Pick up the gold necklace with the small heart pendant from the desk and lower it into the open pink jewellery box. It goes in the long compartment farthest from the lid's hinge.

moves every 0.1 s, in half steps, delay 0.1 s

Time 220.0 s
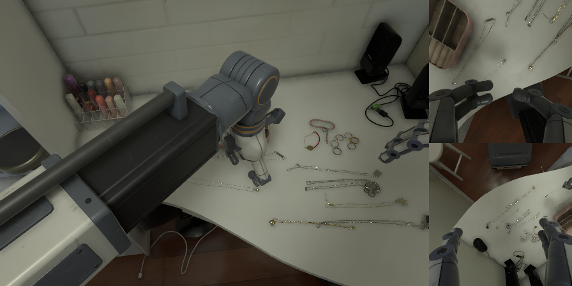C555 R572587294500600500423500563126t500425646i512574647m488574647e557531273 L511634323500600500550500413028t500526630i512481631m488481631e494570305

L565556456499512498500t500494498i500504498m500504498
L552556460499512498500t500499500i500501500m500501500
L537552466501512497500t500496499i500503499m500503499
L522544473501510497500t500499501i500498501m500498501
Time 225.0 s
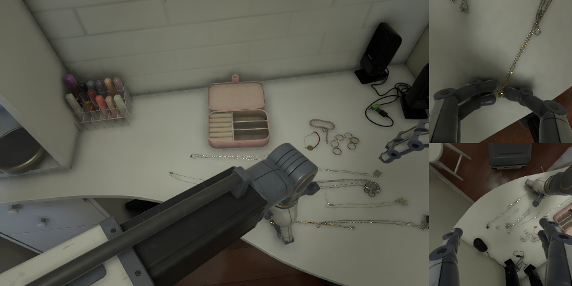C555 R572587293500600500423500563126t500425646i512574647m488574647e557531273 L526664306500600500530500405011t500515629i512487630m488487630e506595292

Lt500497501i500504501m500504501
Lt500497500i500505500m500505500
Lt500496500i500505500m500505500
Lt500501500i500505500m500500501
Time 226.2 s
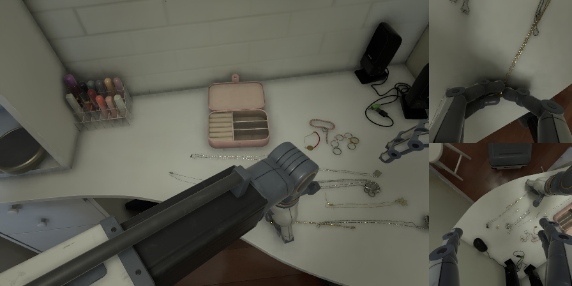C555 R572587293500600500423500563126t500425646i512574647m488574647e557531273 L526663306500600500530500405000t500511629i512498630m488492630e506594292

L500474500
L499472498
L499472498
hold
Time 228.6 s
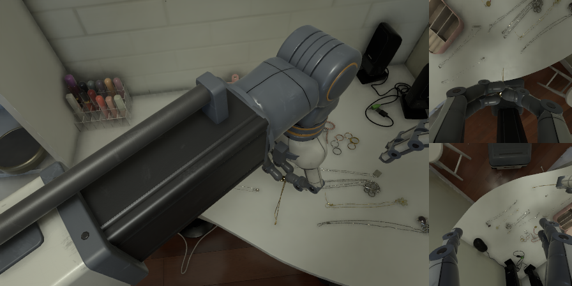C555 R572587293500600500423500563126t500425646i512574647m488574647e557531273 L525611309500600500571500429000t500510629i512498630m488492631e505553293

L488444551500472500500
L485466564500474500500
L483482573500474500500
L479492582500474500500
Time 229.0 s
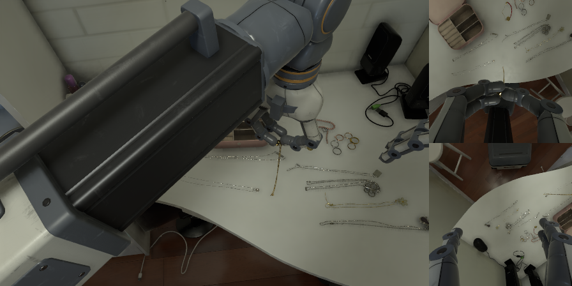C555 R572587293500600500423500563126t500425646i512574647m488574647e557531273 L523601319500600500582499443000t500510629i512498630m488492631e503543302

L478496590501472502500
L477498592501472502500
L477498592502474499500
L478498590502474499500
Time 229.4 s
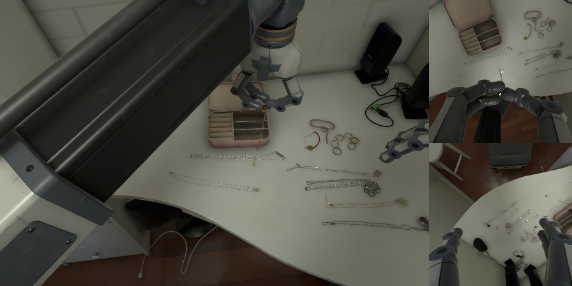C555 R572587293500600500423500563126t500425646i512574647m488574647e557531273 L518600340500600499593500463000t500510629i512498630m488492631e501542319

L479498582502472499500
L482498570502472499500
L485496559500474500500
L488496547500476500500
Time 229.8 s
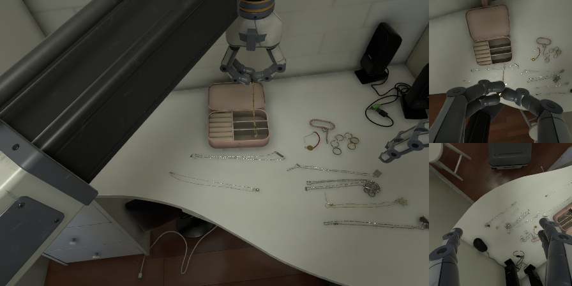C555 R572587294500600500423500563126t500425646i512574647m488574647e557531273 L514601357500600500599500483000t500510629i512498630m488492631e498542336

L491496536503476501500
L492498524503482501500
L496496515502488499500
L498496505
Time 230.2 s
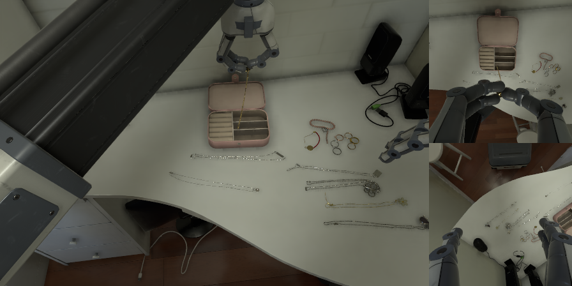C555 R572587293500600500423500563126t500425646i512574647m488574647e557531273 L512601365500600500600500498000t500510629i512498630m488492631e497542343

L498496501500498500500
hold
L499498498
hold
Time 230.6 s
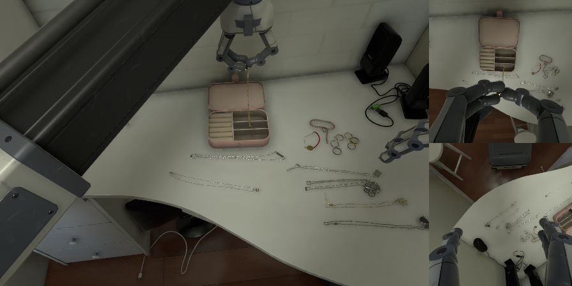C555 R572587293500600500423500563126t500425646i512574647m488574647e557531273 L512601365500600500600500500000t500510629i512498630m488492631e497542345

hold
hold
L501496497
hold
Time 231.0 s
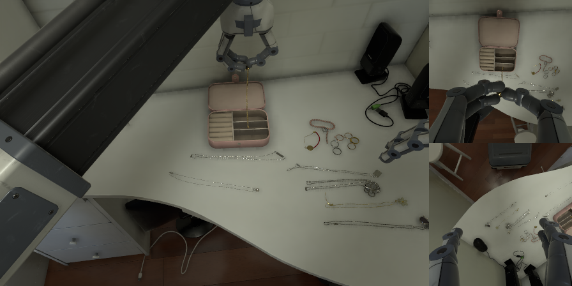C555 R572587293500600500423500563126t500425646i512574647m488574647e557531273 L512601365500600500600500500000t500510629i512498630m488492631e497542344

hold
hold
hold
hold
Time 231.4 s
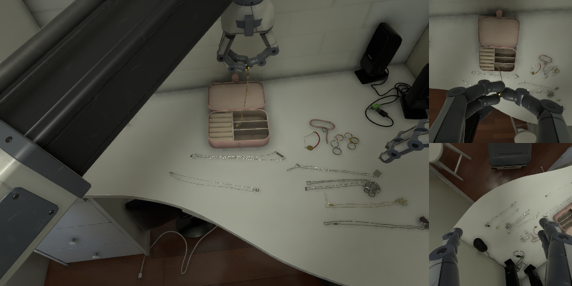C555 R572587293500600500423500563126t500425646i512574647m488574647e557531273 L512601365500600500600500500000t500510629i512498630m488492631e497542344

hold
hold
hold
hold
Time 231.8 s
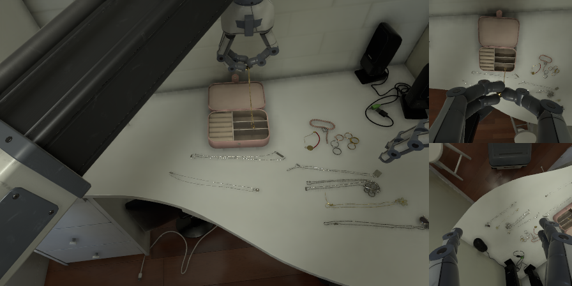C555 R572587293500600500423500563126t500425646i512574647m488574647e557531273 L512601365500600500600500500000t500510629i512498630m488492631e497542344

hold
hold
hold
hold
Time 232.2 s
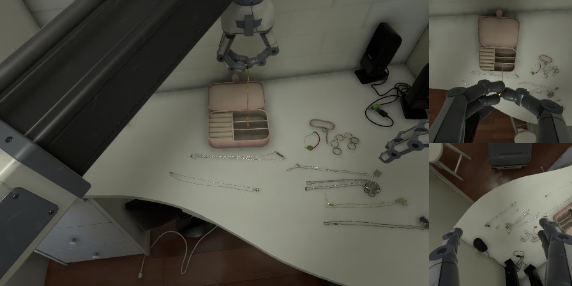C555 R572587293500600500423500563126t500425646i512574647m488574647e557531273 L512601365500600500600500500000t500510629i512498630m488492631e497542344

hold
hold
hold
hold
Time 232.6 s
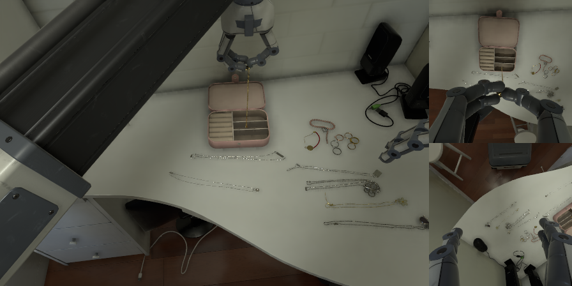C555 R572587293500600500423500563126t500425646i512574647m488574647e557531273 L512601365500600500600500500000t500510629i512498630m488492631e497542344

hold
hold
hold
hold
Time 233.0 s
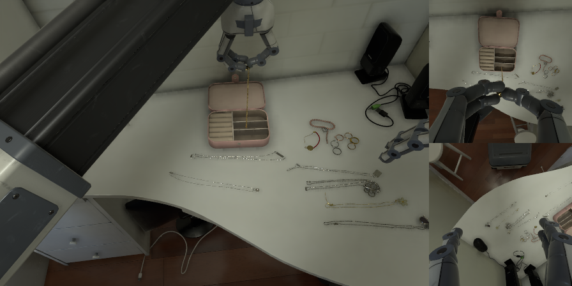C555 R572587293500600500423500563126t500425646i512574647m488574647e557531273 L512601365500600500600500500000t500510629i512498630m488492631e497542344

hold
hold
hold
hold
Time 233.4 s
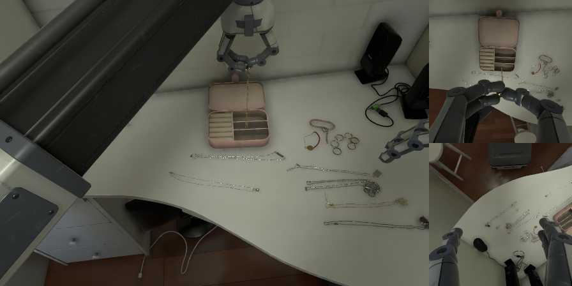C555 R572587293500600500423500563126t500425646i512574647m488574647e557531273 L512601365500600500600500500000t500510629i512498630m488492631e497542344

hold
hold
hold
hold
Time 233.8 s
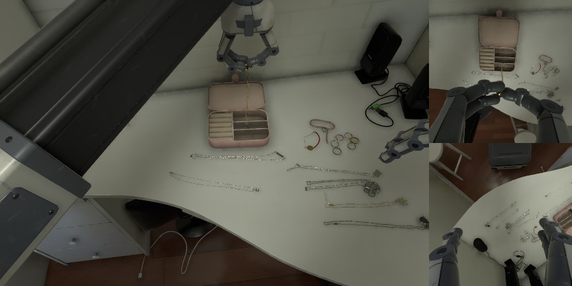C555 R572587293500600500423500563126t500425646i512574647m488574647e557531273 L512601365500600500600500500000t500510629i512498630m488492631e497542344

hold
hold
hold
hold
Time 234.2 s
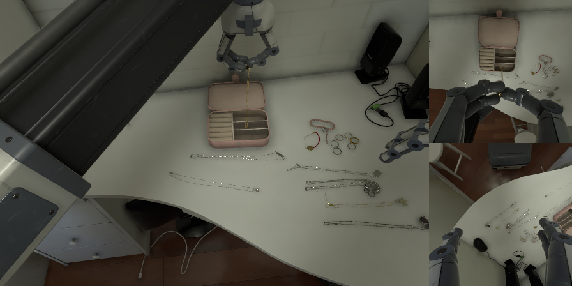C555 R572587293500600500423500563126t500425646i512574647m488574647e557531273 L512601365500600500600500500000t500510629i512498630m488492631e497542344

hold
hold
L501498497
L501500497
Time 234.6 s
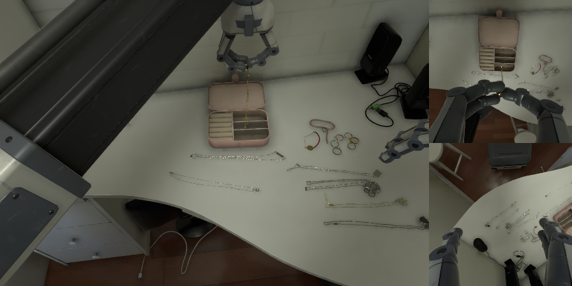C555 R572587293500600500423500563126t500425646i512574647m488574647e557531273 L512601365500600500600500500000t500510629i512498630m488492631e497542344

L504502496
L507504496
L509508495
L507512496
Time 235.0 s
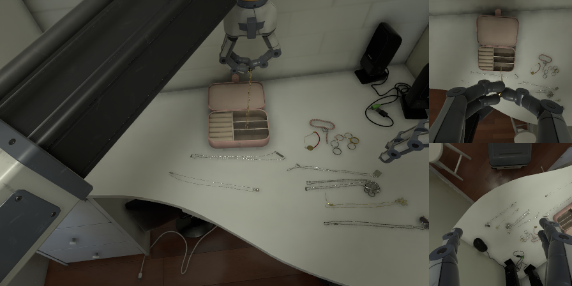C555 R572587293500600500423500563126t500425646i512574647m488574647e557531273 L513602365500600500600500500000t500510629i512498630m488492631e498543344

L505518497
L504526498
L501536497
L500544496
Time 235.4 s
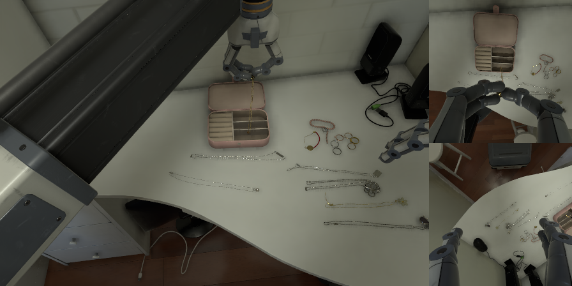C555 R572587293500600500423500563126t500425646i512574647m488574647e557531273 L515607364500600500600500500000t500510629i512498630m488492631e500547344

L501554497
L501562497
L501568497
L500570496
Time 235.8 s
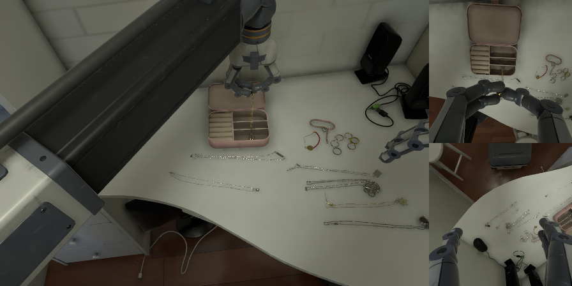C555 R572587293500600500423500563126t500425646i512574647m488574647e557531273 L515620364500600500600500500000t500510629i512498630m488492631e500557344

L500572496
L500572496
L503570496
L503570496502500499500
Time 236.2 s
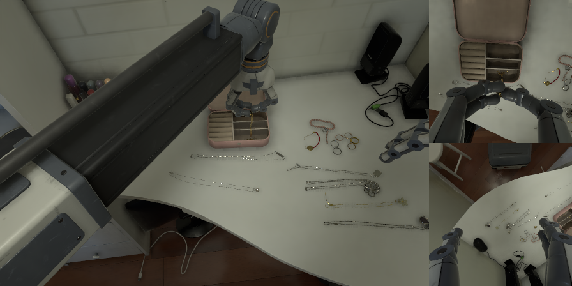C555 R572587293500600500423500563126t500425646i512574647m488574647e557531273 L515636363500600500600500500000t500510629i512498630m488492631e500571343

L501566497504500498500
L500558496503500496500
L498546496503500496500
L499534498504500498500
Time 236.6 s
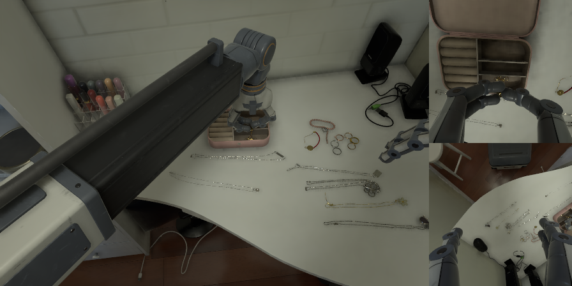C555 R572587293500600500423500563126t500425646i512574647m488574647e557531273 L516650363501600501600499500000t500510629i512498630m488493631e500583342

L499522498504500498500
L499512498
hold
hold
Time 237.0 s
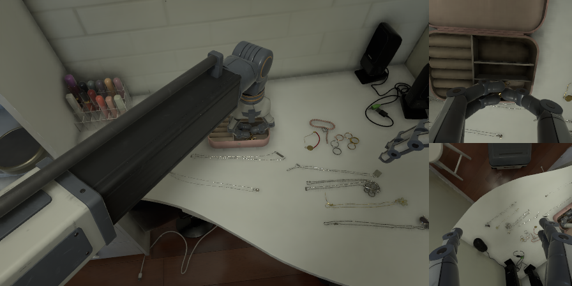C555 R572587293500600500423500563126t500425646i512574647m488574647e557531273 L516655363502600503600498500000t500510629i512498630m488493631e499588341

hold
hold
hold
hold
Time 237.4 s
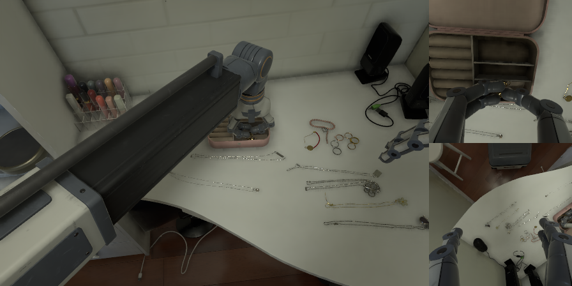C555 R572587293500600500423500563126t500425646i512574647m488574647e557531273 L516655363502600503600498500000t500510629i512498630m488493631e499588341

hold
hold
Lt500499499i500499500m500502499
Lt500505500i500491501m500495500
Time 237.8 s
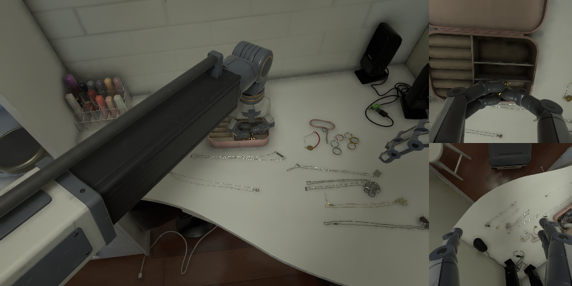C555 R572587293500600500423500563126t500425646i512574647m488574647e557531273 L516655363502600503600498500000t500510629i512498630m488493631e499588341

Lt500511501i500483501m500488500
Lt500512500i500482500m500486500
hold
Lt500504500i500494500
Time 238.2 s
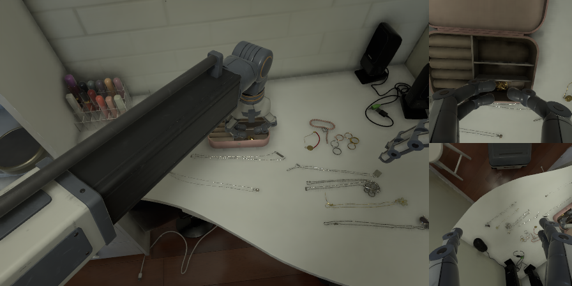C555 R572587293500600500423500563126t500425646i512574647m488574647e557531273 L516655363502600503600498500021t500520630i512482630m488482630e499588341

hold
hold
hold
hold
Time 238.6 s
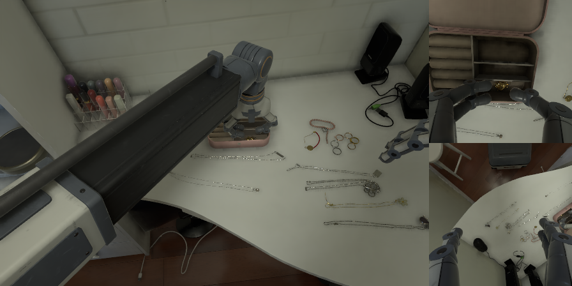C555 R572587293500600500423500563126t500425646i512574647m488574647e557531273 L516655363502600503600498500027t500523630i512479630m488478630e499588341

L500496500
hold
hold
hold
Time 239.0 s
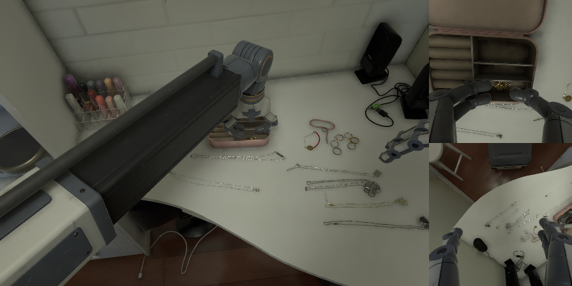C555 R572587293500600500423500563126t500425646i512574647m488574647e557531273 L516655363502600503600498500027t500523630i512479630m488478630e500588341

L499496498
L499494498
L499486498
L499474498498500501500
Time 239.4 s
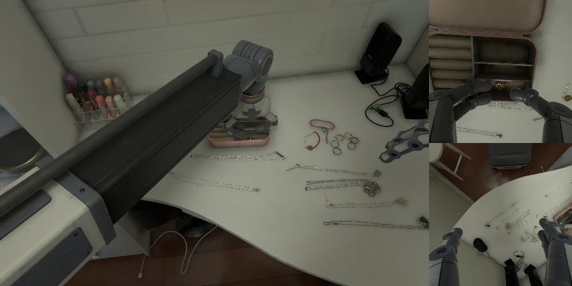C555 R572587293500600500423500563126t500425646i512574647m488574647e557531273 L516654363502600503600498500027t500523630i512479630m488478630e500588341

L499458498496500502500
L497442499496500502500
L498424501497500504500
L500410500
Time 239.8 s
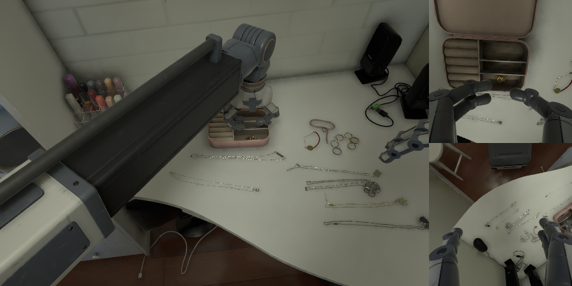C555 R572587293500600500423500563126t500425646i512574647m488574647e557531273 L516645363501600501600499500027t500523630i512479630m488478630e500581342

L501408497498500501500
L499418498
L500436500
L499456498
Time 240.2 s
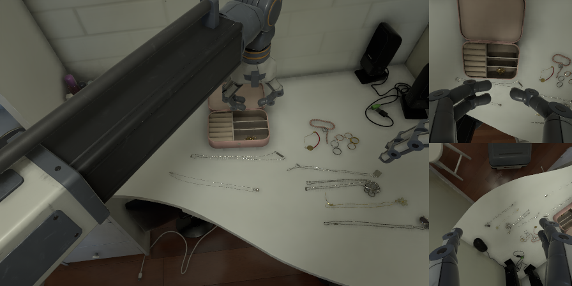C555 R572587293500600500423500563126t500425646i512574647m488574647e557531273 L516627363500600500600500500027t500523630i512479630m488478630e500566343

L499474498
hold
hold
hold
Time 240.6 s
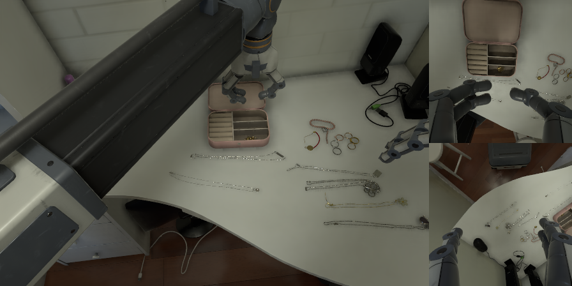C555 R572587293500600500423500563126t500425646i512574647m488574647e557531273 L516623363500600500600500500027t500523630i512479631m488478630e500561343

L499496498
hold
hold
hold
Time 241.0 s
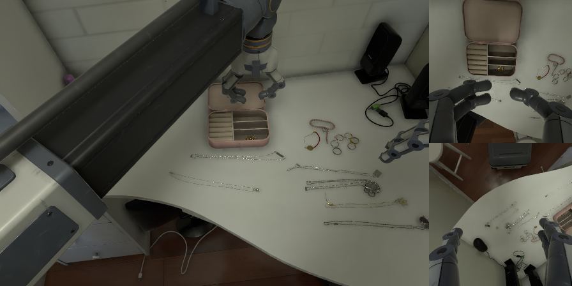C555 R572587293500600500423500563126t500425646i512574647m488574647e557531273 L516622363500600500600500500027t500523630i512479631m488478630e500561343

hold
hold
hold
hold
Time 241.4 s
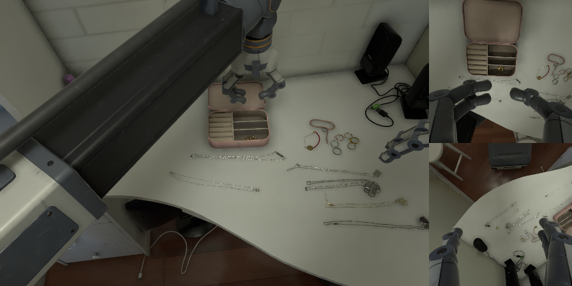C555 R572587293500600500423500563126t500425646i512574647m488574647e557531273 L516622363500600500600500500027t500523630i512479630m488478630e500561343

done
